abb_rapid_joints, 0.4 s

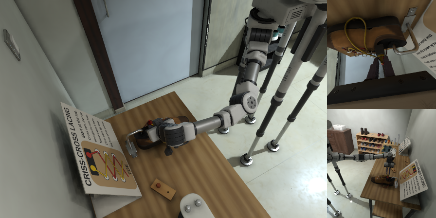R joints -51 68 53 59 80 98 -104, 849 149 935, 12 -74 -67, 99 15 1, 16. Torso joints 635. Camera 981 686 1734, -20 -59 -78, -92 39 -6
MoveAbsJ [-51.4,68.3,53.1,58.9,80.2,98.5,-104.2], vmax, fine, tool0;
g_MoveTo 15.7;
Set_torso [634.5];

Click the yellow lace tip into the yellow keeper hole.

MoveAbsJ [-52.0,70.3,52.5,58.0,79.4,100.1,-104.2], vmax, fine, tool0;
g_MoveTo 20.7;
